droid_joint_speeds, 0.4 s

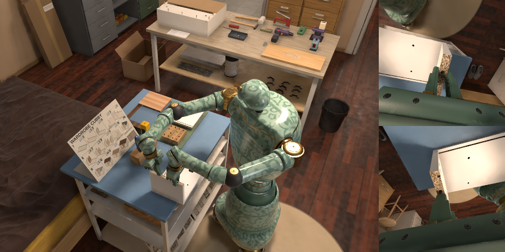R joints 95 21 -78 58 -120 115 58, 605 -129 189, -15 26 -95, -86 -51 -1, 0. L joints 99 -2 -89 61 123 -110 40, 553 -43 170, 1 0 -100, 86 51 1, 15. Torso joints 269. Base. Camera 1042 882 1562, -38 -62 -69, -85 52 0

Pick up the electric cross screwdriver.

[0.02, 0.00, -0.01, -0.02, 0.00, 0.02, -0.01, 1.00, 0.01, 0.00, 0.01, -0.01, 0.02, -0.01, 0.00, 0.60, 0.003, 0.000, 0.000, 0.000]
